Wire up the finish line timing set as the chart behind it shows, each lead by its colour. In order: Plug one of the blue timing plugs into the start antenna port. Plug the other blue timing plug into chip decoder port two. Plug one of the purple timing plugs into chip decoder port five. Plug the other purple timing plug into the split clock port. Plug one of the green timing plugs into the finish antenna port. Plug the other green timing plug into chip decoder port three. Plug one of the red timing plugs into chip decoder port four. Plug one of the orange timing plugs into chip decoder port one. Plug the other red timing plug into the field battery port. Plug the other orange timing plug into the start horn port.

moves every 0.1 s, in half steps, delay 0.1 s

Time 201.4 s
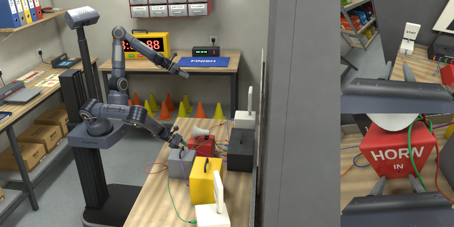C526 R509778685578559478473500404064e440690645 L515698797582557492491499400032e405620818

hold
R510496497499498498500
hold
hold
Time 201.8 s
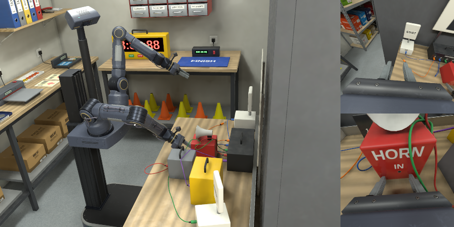C526 R511778684578558479474500403064e440690646 L516698797582557492491499400032e405620818

hold
R514494496
R522494499
R527494498
R529494497
R524496498
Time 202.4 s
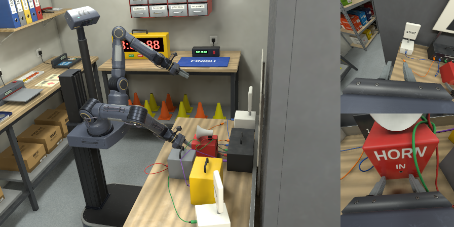C526 R513777685578558479474500403064e441690647 L516698797582557492491499400032e405620818

R521496497
hold
hold
R513494495
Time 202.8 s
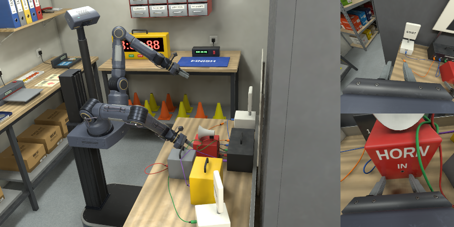C526 R515778685578559479475500403064e441690647 L516698797582557492491499400032e405620818

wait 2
R517494493
R519494493
R519494493
R519494493
hold
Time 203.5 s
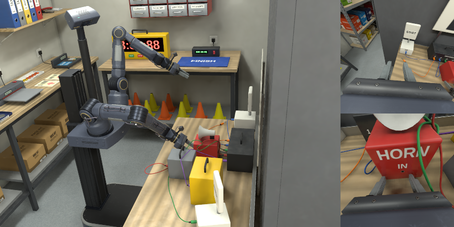C526 R516778685578559479475500403064e441690647 L516698797582557492491499400032e405620818

hold
hold
hold
hold
R498492497498498497468 L507512492500494500500
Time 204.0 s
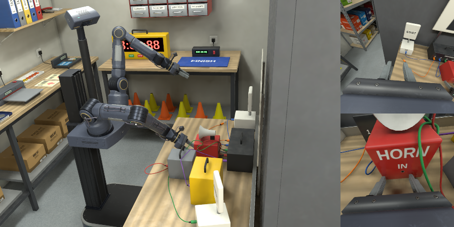C526 R516778685578559479475500403064e441690647 L516698797582557492491499400032e405620818

R482490501 L515526482500490500500
R468490509 L528544472500484500500
R461480513 L534554467500480500500e605568566
R451460512 L539564459500474500500
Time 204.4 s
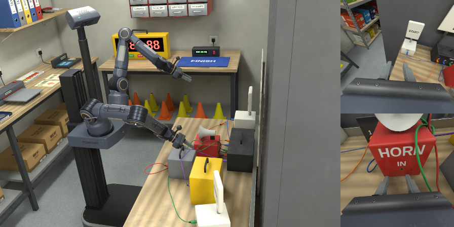C526 R511775686579557480475499403032e440688646 L522706792582558501502499400032e420629829

R445440509 L542572453502472499500
R445420502500502500500 L544574449501470497500
R448408491 L543576450501470497500
R451406475500504500500 L542576453500470500500
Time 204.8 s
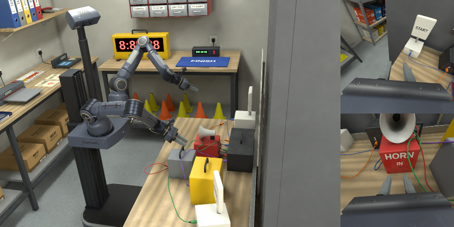C526 R500760687579557479475499403032e435675643 L531722782580557518523499403032e449648829

R453404455 L544578449502470499500
R458414439500506500500 L544576452502470499500
R459420425500506500500 L544578449502470499500
R461428421500506500500 L544576452501472497500
